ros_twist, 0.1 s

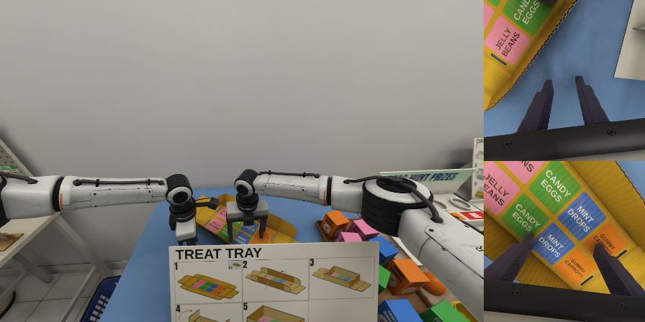R 511 -15 822, 1 0 -100, 12 -99 0, 100. L 464 162 838, 0 0 -100, -96 -28 0, 38. Base. Camera 159 0 1378, 84 0 -54, 0 -100 0

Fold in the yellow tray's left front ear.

right_twist: {linear: {x: -0.026, y: -0.003, z: -0.003}, angular: {x: 0.00, y: 0.00, z: -0.65}}
right_gripper: {position: 0.100}
left_twist: {linear: {x: 0.044, y: 0.054, z: 0.001}, angular: {x: -0.02, y: 0.03, z: -0.71}}
left_gripper: {position: 0.009}
cmd_vel: {linear: {x: 0.000, y: 0.000}, angular: {z: 0.00}}
